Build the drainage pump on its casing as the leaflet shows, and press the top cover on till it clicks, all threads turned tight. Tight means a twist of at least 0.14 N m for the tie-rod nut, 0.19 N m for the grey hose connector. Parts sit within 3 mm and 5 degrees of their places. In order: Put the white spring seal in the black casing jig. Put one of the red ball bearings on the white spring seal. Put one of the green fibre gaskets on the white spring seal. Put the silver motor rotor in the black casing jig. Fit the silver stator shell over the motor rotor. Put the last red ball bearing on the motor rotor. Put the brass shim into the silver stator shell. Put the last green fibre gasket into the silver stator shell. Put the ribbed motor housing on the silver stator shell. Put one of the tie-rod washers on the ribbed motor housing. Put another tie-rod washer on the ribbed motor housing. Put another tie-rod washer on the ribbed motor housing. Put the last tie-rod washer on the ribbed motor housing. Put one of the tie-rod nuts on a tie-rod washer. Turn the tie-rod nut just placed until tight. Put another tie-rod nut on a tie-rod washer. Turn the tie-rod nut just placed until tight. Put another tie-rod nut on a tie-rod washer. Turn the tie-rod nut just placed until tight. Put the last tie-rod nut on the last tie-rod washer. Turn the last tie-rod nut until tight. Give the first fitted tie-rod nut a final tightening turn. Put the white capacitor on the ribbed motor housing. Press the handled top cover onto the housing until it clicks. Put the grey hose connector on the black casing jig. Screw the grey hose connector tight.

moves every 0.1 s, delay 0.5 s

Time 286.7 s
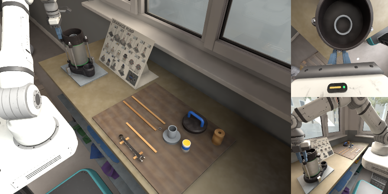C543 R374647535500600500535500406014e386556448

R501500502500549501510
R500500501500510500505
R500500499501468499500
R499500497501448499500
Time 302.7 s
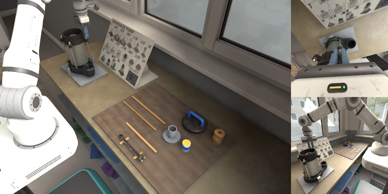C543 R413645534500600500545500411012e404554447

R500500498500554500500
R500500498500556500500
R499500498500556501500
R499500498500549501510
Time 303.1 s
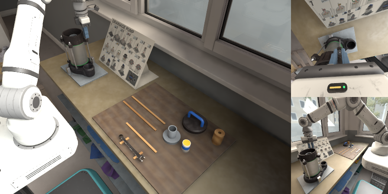C543 R413646534500600500541500409013e404554447

R500500500500510500505
R501500501500468499500
R501500502500448500500
R500500503500444500500
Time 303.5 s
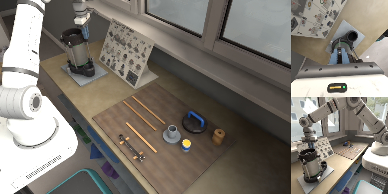C543 R413646533500600500462500407013e404554446

R499500503500443500500
R499500502500451500492
R500500500500490500500
R501500499500532500500
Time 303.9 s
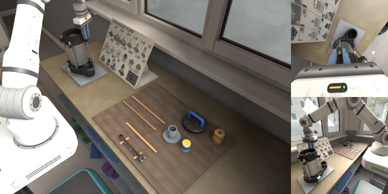C543 R413647533500600500485500401018e404554447

R501500498500552500500
R500500498500556500496
R500500498500557500500
R499500498500549500510
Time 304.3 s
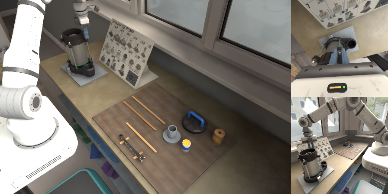C543 R413647534500600500540500408013e404555447

R500500500501510500505
R501500501500468500500
R501499502500448500500
R500500502500444500500
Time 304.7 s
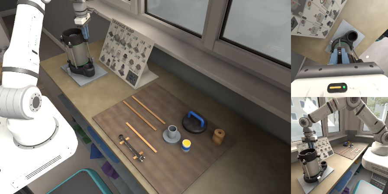C543 R413647533500600500462500408013e404554447

R499500502500443499500
R499500502500451499492
R500500501500490500500
R501500499500532501500
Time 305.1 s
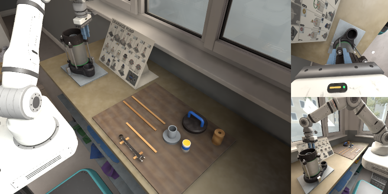C543 R413647533500600500475500403018e404554446

R501500498500553501500
R500500498500557500496
R500500498500556500500
R499500498500548500510
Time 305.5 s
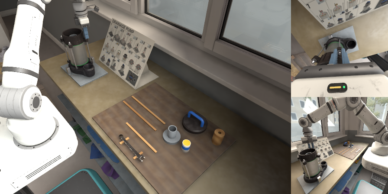C543 R413647534500600500545500411013e404554447

R500500499500510500505
R501500501500468500500
R501500502500448500500
R500500503500444499500
